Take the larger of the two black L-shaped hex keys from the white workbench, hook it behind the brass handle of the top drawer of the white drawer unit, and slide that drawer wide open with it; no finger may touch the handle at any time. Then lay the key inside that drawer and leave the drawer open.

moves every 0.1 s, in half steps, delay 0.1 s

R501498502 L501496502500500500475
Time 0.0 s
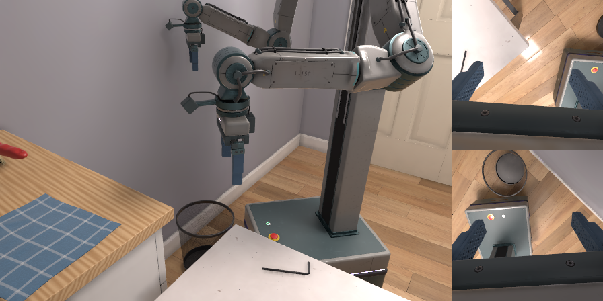C527 R469594616500600500482500598110e551573631 L504600425500600500482500598110e592546446

R501494502499500503500 L504498500500494500500
R501490502498500505500 L507500496500484500500
R501478502497500515500 L513502486500464500500
R501466502495500523500 L519504476500440500500
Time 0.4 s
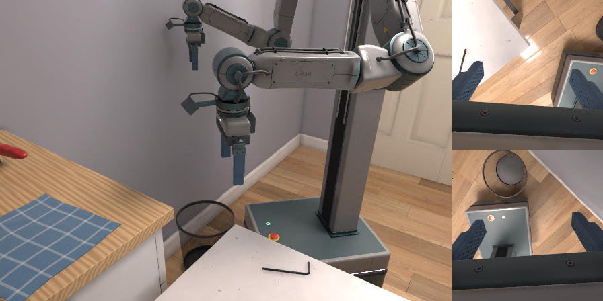C527 R469594616498600500482500598110e552573631 L504600425500600500478500597100e592546445

R502450504492500536500 L525508466502414499500
R504436503490500544500 L532510458501394497500
R504430503490500549500 L535512451501380497500
R504432503491500546500 L537512450501372497500
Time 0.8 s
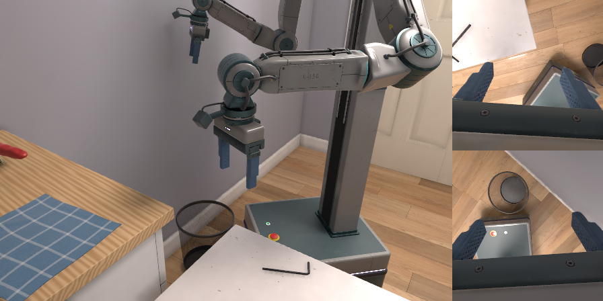C527 R469586616480598496482500598110e558574633 L508602419501600501437500578085e594543443

R502444504493500538500 L537512448499370498500
R501458502495500528500 L537514448499368498500
R501472502496500518500 L537512448497368499500
L537512448497368499500
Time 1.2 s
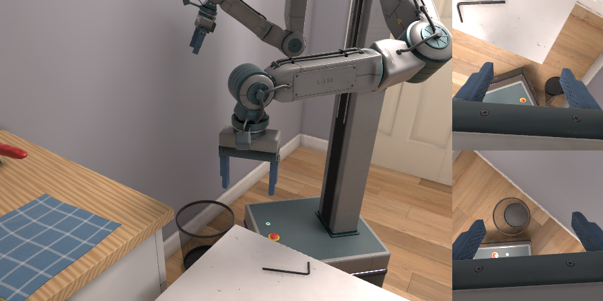C527 R469578616461592493482500598110e566574634 L513604411501600502402501519085e597539439

L537512448497370499500
L537510448497372499500
L537510450497374499500
L536510449497374499500
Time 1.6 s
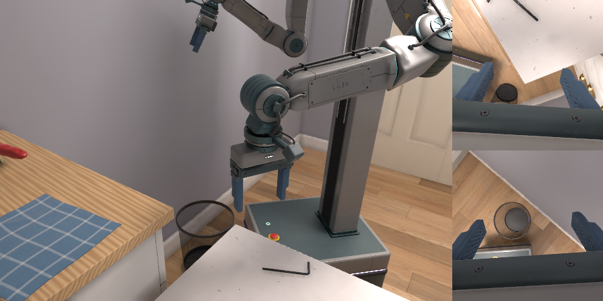C527 R469577616458591493482500598110e568574634 L518607402501600501413501451085e600535436

L536510453498380501500
L531508456498390501500
L526504465498410501500
L518502474498434501500
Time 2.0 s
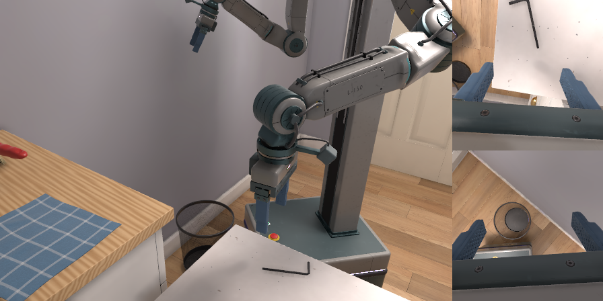C527 R469577616458591493482500598110e568574634 L523609394500600501459501409085e602532434

L512500484497458499500
L507498492
hold
hold
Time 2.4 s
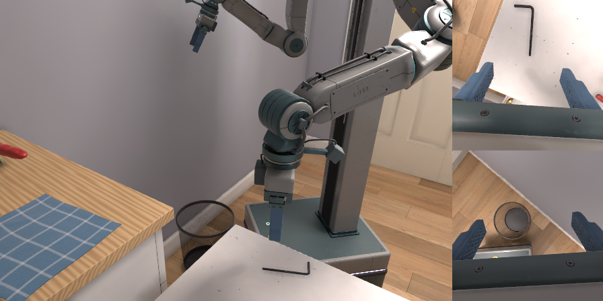C527 R469577616458591493482500598110e568574634 L525609392500600500481500402085e602531434

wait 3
L502496504
R503498505 L503494505
hold
hold
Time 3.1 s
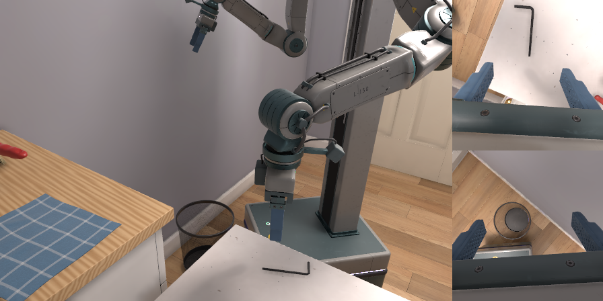C527 R469577616458591493482500598110e568574634 L525609392500600500482500402085e602531433

L504494503
hold
hold
L501496502
hold
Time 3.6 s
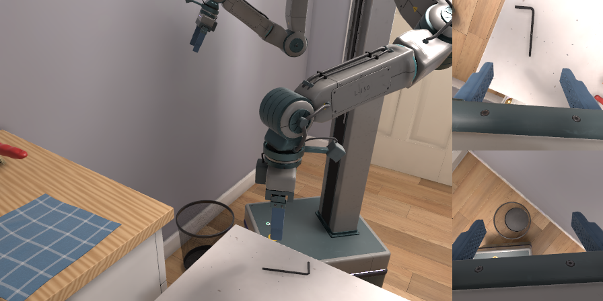C527 R469577616458591493482500598110e568574635 L525609392500600500482500402085e603531433

R501506502e497510499 L501506502e498510501
R501522502e497526499 L502522504e500526500
R501542502e497542499 L502540504e498544501
R501556502e500552500 L501554502e496556502
R501558502e502556499 L501558502e496560502
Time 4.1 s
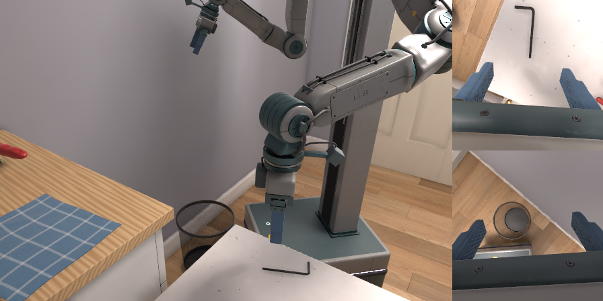C527 R469580616458591492482500598110e568577635 L525612392500600500482500402085e603534433

R502552504e496556497 L501550502e499556498
R502534504e495542498 L501534502e501540497
hold
hold
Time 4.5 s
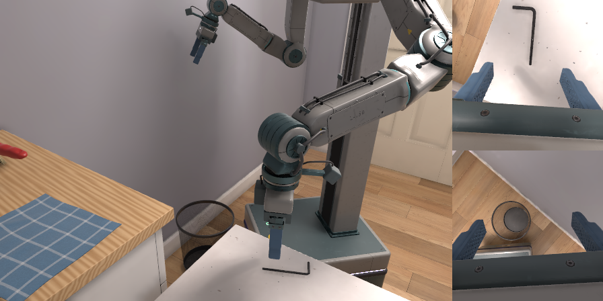C527 R469588616458591493482500598110e568586635 L525621392500600500482500402085e602542433

hold
hold
L500508500501500502460
L497522499501498502460
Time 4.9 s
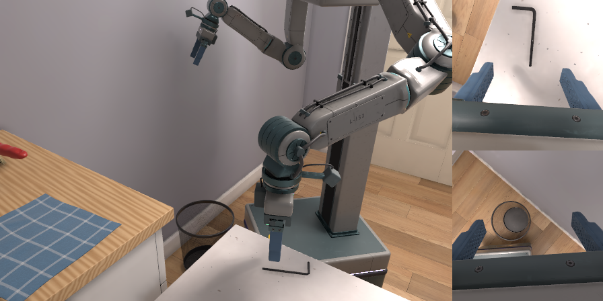C527 R469589617458591493482500598110e567587635 L525622392500600500482500402085e603543433

L496544497500498500460
L494560497500496500500
L494566497
L495564496498498501460
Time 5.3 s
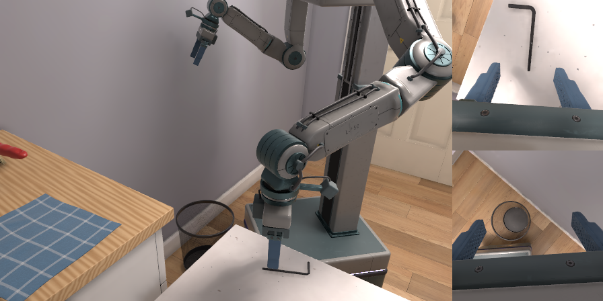C527 R469589617458591493482500598110e567587635 L525629391500600501483501401057e600547436

L499552498498498501477
L500540500
L501526502
L501514502
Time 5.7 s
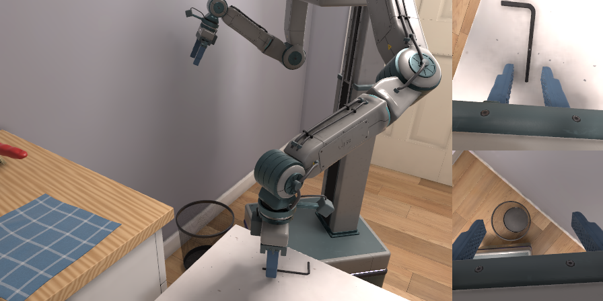C527 R469589616458591493482500598110e567587635 L524637390500600500484500401025e595553440

L501506502
hold
L501500502500500500476
hold
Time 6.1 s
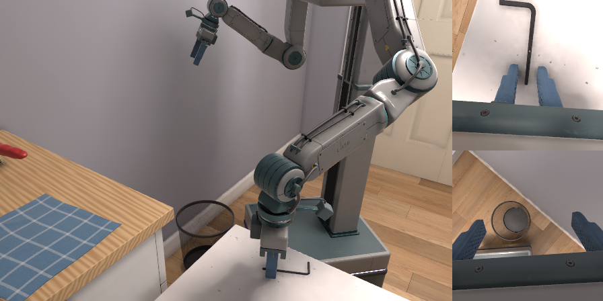C527 R469589617458591493482500598110e567587635 L524638390500600500484500401013e593554441

hold
hold
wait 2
R503506496498498496460 L501490502
R506514490494498494460 L502480504500502500500
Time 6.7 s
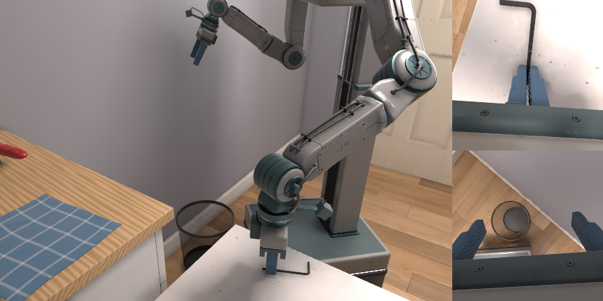C527 R469589617458591493482500598110e567587635 L524638390500600500484500401003e593554441

R512528480491496487460 L501460511502508499500
R517540473487494480500 L499444528504520500500
R520550466482492476500 L496438559509542500500
R522554461481492474460 L491444592513566500500
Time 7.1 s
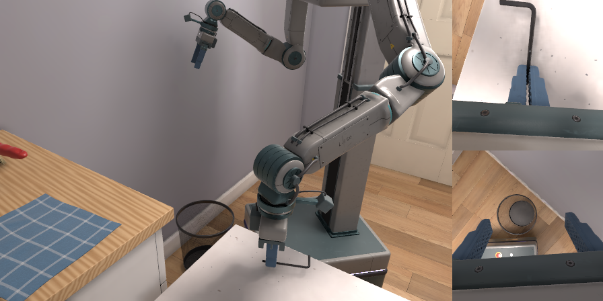C527 R471594613465593487480506598082e567587635 L524633392500600501478501402003e596552439

R524558460480492472460 L488452623518590499500
R524558457480492472475 L485460643523606501500
R526558456479492470500 L485466656527614503500
R527556458477494471500 L484470662529618507500
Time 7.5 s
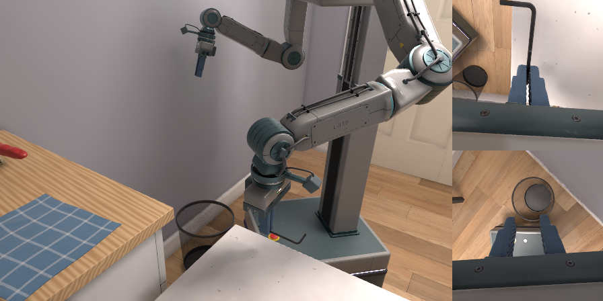C527 R474603606480595476478519596030e566587635 L522626410503600510437509423003e602551439

R527556458477496471500 L485476663529620511500
R528554460479496470500 L483480664531620515500
R528554460479496470500 L483486664532620517500
R527552458479498470500 L483492664534620520500
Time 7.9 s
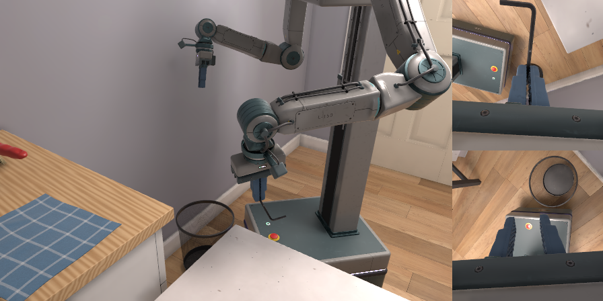C527 R478612599495593465479534592030e565587635 L520623435508597521403512478003e603556444

R527552458477498470500 L481500665534618525500
R527550458477500470500 L482508663536618528500
R528550460478500469500 L482516663535616531500
R529548461479502470500 L484524662536614533500
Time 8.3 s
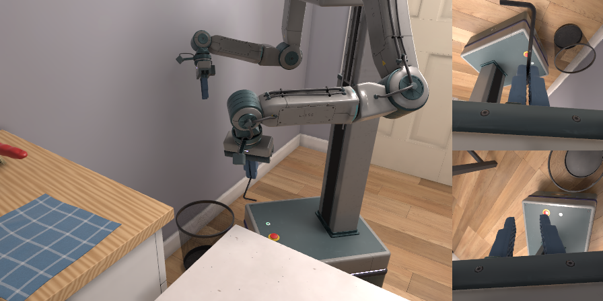C527 R481620592510588454485547587030e564587634 L517624460513594533409498541003e600567456

R528548460479502470500 L483530660538610536500
R528548460479502470500 L482538658539608538500
R528546460478504469500 L482546655538606541500
R528544460478504469500 L483552653539602542500
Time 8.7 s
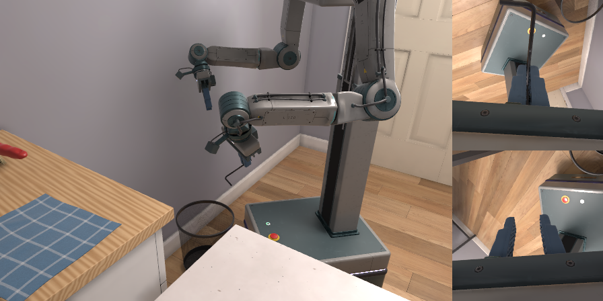C527 R486628586524579444495559581030e562587633 L515629485519589542450472582003e595578475

R528544460479506470500 L484556650538600545500
R527544462479506470500 L485560647541598546500
R527544462481506469500 L484566646540596549500
R527542462481508469500 L485568643541594550500
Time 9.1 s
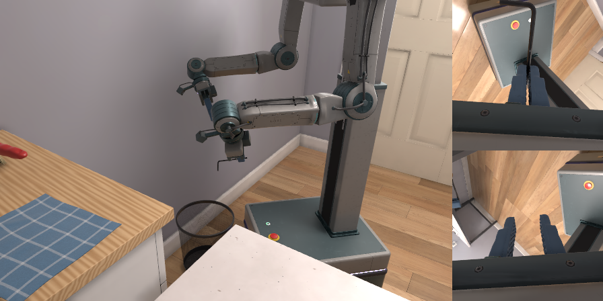C527 R490636579534568435507568573030e560587632 L513638508524583550506448585003e589585496

R526542461481508469500 L485572643541592550500
R525540462481508469500 L485574640542588552500
R526540461482508471500 L487572635541584550500
R527538458486508474500 L488566623539576550500
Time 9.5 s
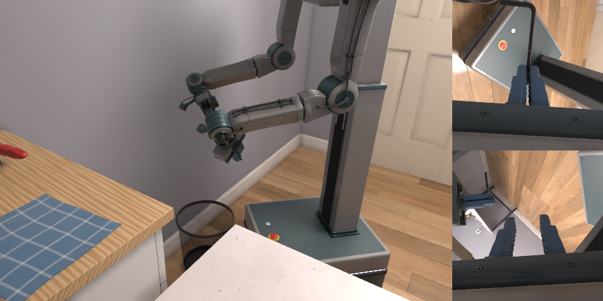C527 R493643573541554427522573565030e556586630 L511650530529578556557439555003e583587513

R530538451489506481500 L490554599531562540500
R534536445492504486500 L494538572523544530500
R535534442 L497522540514526517500
R536530444 L500510521
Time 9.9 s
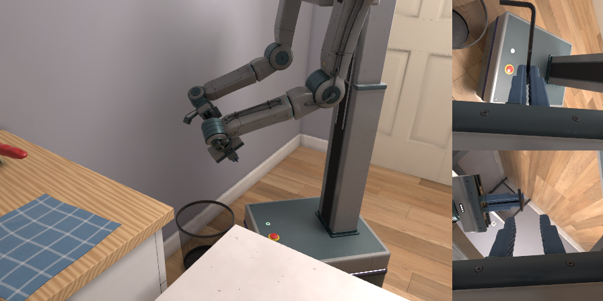C527 R498649565544544422532574560030e553586626 L509659545532574559582447522003e576586524

R529524452
R522518465501500502470 L501498502501502502500
R514510479
hold
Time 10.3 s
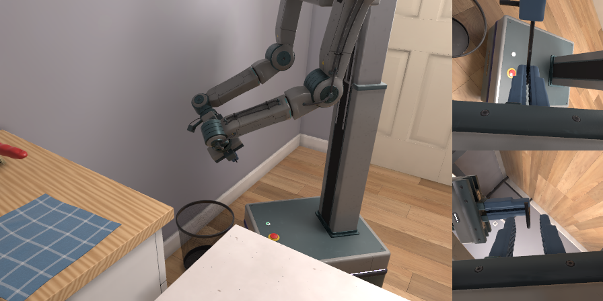C527 R502653558544543422532574559030e554585621 L509660547532573560584448518003e575586525

hold
hold
hold
hold
